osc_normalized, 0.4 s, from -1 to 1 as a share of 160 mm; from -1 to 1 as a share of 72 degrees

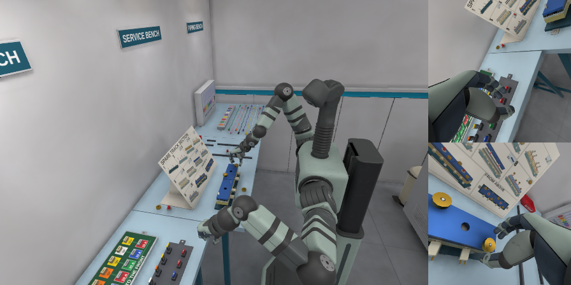R 442 -197 100, 0 0 -100, 90 -44 0, 41, tips 15 10 105, 20 64 105, 5 63 105, -8 34 55. L 429 373 152, 0 0 -100, -90 43 0, 24, tips 13 -21 104, 19 -57 105, 5 -57 105, -8 -34 55. Base. Camera 234 892 842, 26 -84 -48, -96 -26 -6

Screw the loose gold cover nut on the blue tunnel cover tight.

[-0.004, 0.003, 0.005, 0.000, 0.000, 0.000, 0.15, -0.008, 0.012, 0.001, -0.003, -0.014, -0.002, 0.000, -0.007, 0.000, 0.000, 0.000, 0.000, -0.003, 0.001, 0.001, 0.000, 0.000, 0.000, 0.41, 0.000, 0.000, 0.000, 0.000, 0.000, 0.000, 0.000, 0.000, 0.000, 0.000, 0.000, 0.000, 0.002, -0.002, 0.000]
